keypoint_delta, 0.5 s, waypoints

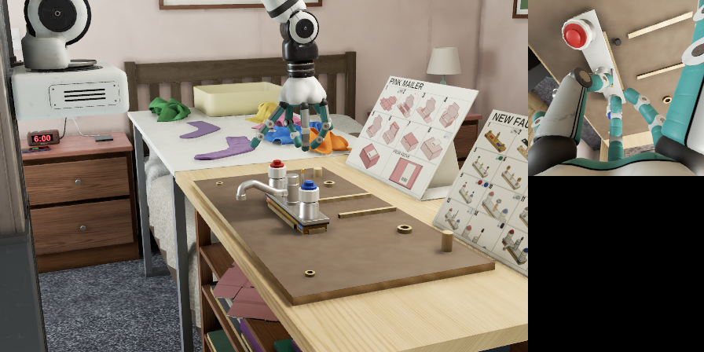R 84 281 1331, 4 100 1, 60 -1 -80, 25, tips 0 -20 147, 112 -36 129, 12 16 146, -12 17 147, -112 -36 129. Base. Camera 457, -1 26 97, 100 2 0

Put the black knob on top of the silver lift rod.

R510580534498500506502500498t500500500i500500500m500500500r500501500l500500500 B500500500
